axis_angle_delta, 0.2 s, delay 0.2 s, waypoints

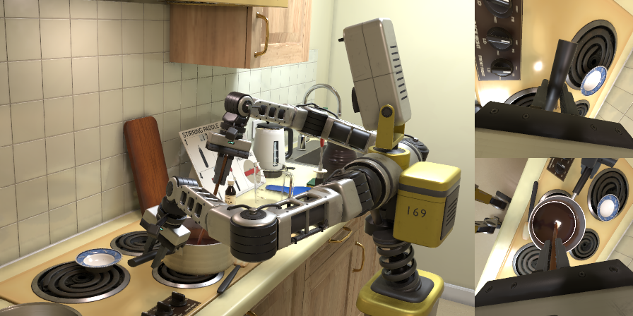R 438 161 242, 10 24 -97, 69 68 24, 9. L 465 402 93, 41 4 -91, 91 2 42, 23. Base. Camera -375 1341 673, 52 -81 -25, -83 -55 4

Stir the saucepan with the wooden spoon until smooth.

right position: 2.3 1.6 0.9; rotation: -0.80 0.59 0.07 0.5; gripper: 0.0
left position: 0.0 0.0 0.0; rotation: -0.48 -0.24 0.84 1.2; gripper: 1.7
base: 0.0 0.0 0.0
